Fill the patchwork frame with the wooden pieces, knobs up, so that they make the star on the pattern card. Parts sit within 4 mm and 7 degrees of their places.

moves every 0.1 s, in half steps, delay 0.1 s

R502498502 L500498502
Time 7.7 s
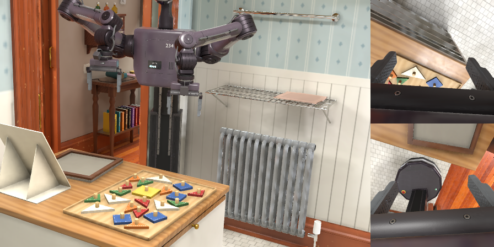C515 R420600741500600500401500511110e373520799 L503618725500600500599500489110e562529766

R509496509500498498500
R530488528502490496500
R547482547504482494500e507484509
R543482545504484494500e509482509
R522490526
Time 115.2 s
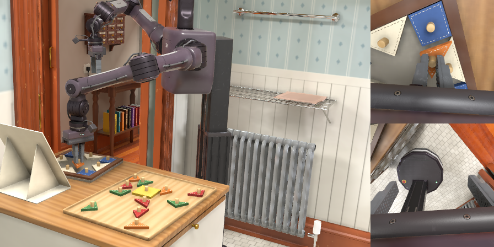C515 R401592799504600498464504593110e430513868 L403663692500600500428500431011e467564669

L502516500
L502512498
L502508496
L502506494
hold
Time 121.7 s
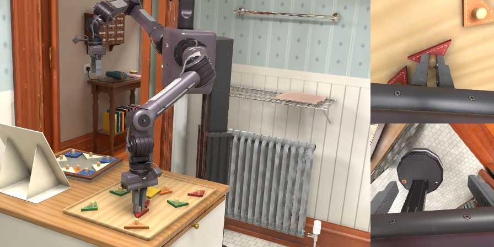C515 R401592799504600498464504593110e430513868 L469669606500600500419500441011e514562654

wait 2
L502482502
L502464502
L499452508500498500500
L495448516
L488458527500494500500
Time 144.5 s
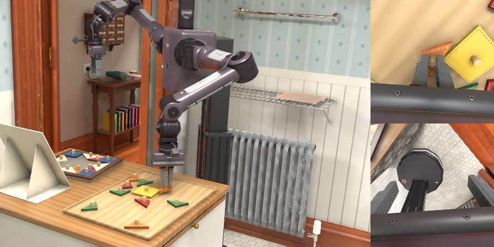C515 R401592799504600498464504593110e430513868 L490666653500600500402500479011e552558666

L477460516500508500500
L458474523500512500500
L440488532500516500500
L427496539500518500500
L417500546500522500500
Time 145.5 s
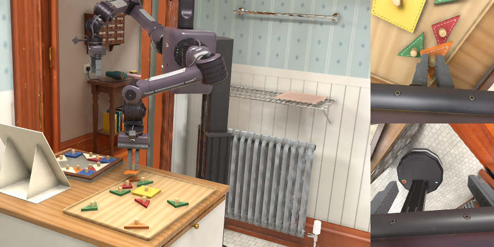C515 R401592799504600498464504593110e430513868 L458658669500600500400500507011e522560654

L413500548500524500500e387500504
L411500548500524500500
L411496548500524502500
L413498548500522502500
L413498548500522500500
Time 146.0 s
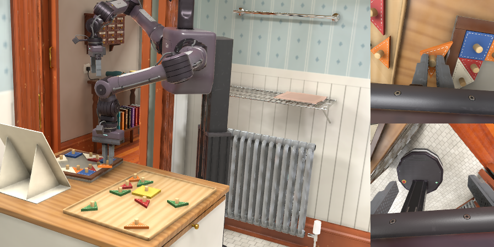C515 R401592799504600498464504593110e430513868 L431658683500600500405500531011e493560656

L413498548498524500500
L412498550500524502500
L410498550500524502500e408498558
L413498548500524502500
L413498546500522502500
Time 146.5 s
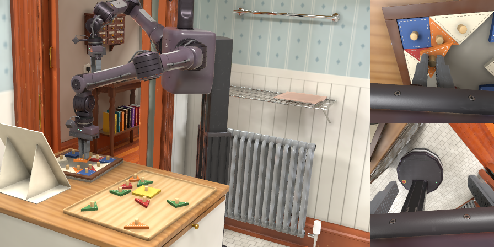C515 R401592799504600498464504593110e430513868 L408658695500600500413500550011e468561668

L421502543500520500500
L431504537500518500500
L448504529500514502500
L462504522500512502500
L477504512
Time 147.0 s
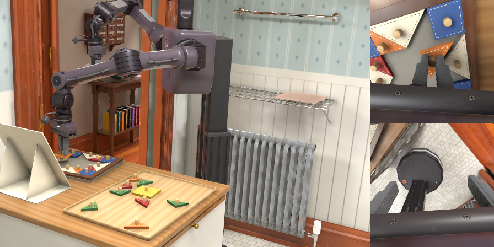C515 R401593799504600498464504593110e430513868 L385659707500600500425500566011e450562685

L487504507498504502500
hold
hold
hold
L502498500
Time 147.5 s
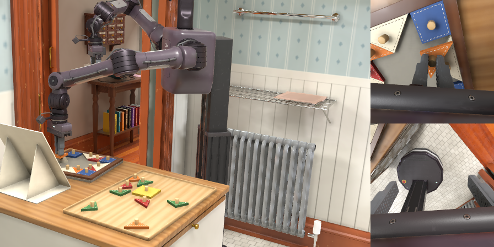C515 R401592799504600497464504593110e430513868 L381660709500600499428500569011e447563690

L502500500
L504510500
L506522500
L504524500
L504522498
L502516498
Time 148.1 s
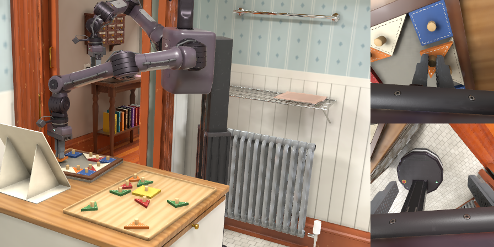C515 R401592799504600497464504593110e430513868 L381664709500600500428500569011e447565691

L502512502
L498508502
L496506500
hold
L502500500500498500513
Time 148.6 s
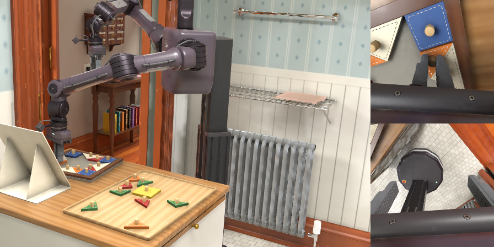C515 R401592799504600498464504593110e430513868 L380668709500600500428500569011e446567693

hold
hold
hold
hold
hold
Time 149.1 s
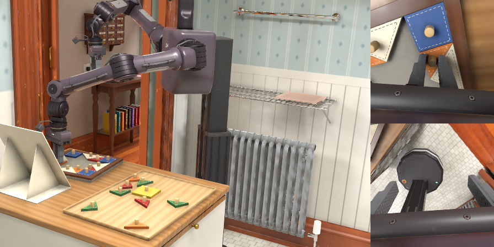C515 R401592799504600497464504593110e430513868 L380668709500600500427500569018e446568694

hold
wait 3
L506498498
hold
L504498498
hold
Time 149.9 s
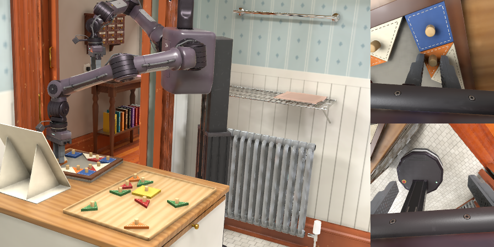C515 R401592799504600497464504593110e430513868 L380668709500600500427500569024e446568693

hold
L504486500
L504472500
L506462496
L513462491
L525476480
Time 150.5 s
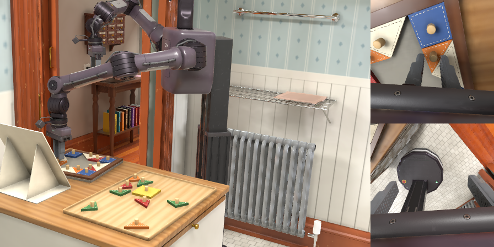C515 R401592799505600497464504593110e430513868 L380663708500600499427500569024e447565691

L538492469500502500500
L555498454
L564498442
L572498437e556484440
L577498433e560486442
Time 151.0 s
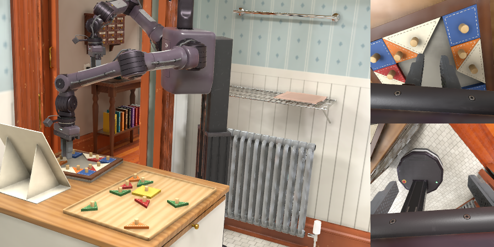C515 R401593799505600497464504593110e430513868 L390660700500600499428500569024e457562677

L581498431
L579498431
L579498431500502500500
L579498433
L577498433
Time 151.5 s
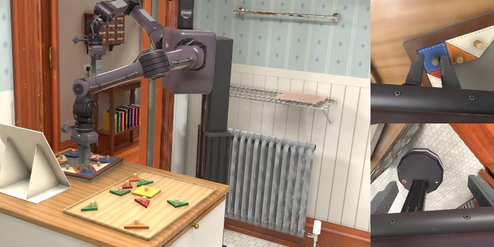C515 R401592799505600498464504593110e430513868 L413660679499600499428500570024e478559661

L577498433
L579498433
L579498433500502498500
L577496433
L577496433
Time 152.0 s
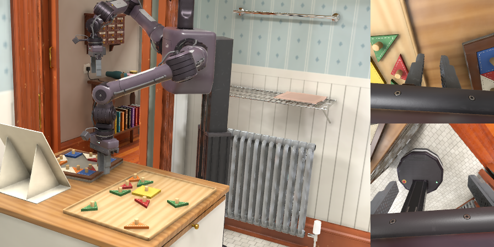C515 R402592799504600498464504593110e430513868 L434660660500600500429500571024e501559654

L577498433
L577498433
L577496433
L577498435
L570502441500502500500
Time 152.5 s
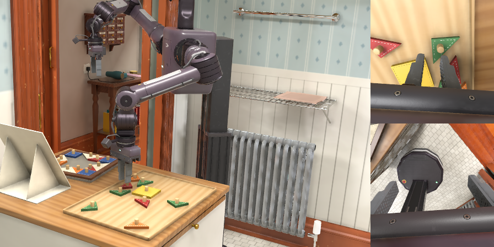C515 R402592799504600498464504593110e430513868 L456659641500600500429500571024e522559654

L562508448
L549512459
L536512470
L523510482
L515508491
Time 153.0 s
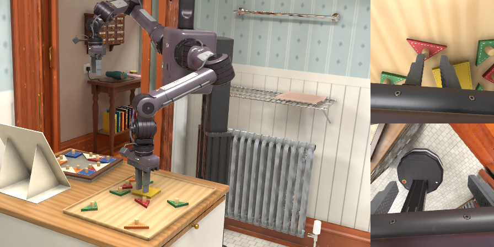C515 R402592799504600498464504593110e430513868 L471662628500600500430500571024e531560656

hold
L504498500
hold
hold
L500498504
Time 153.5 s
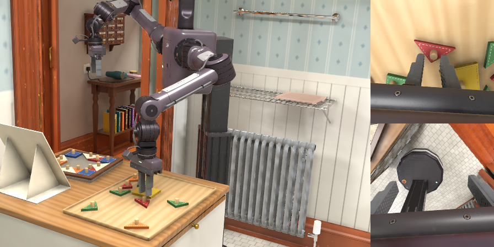C515 R401592799504600498464504593110e430513868 L473663626500600500430500571024e531560656

hold
L502504504
L502516504
L500522502
L502520502
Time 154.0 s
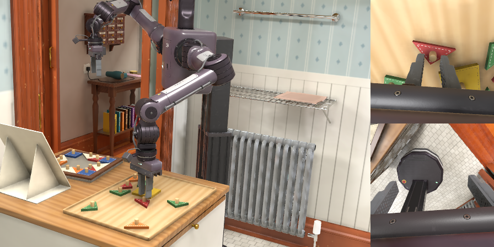C515 R402592799504600498464504593110e430513868 L472666626500600500430500571024e531560656

L502514502
L502508502
L502504502
L502500502
hold
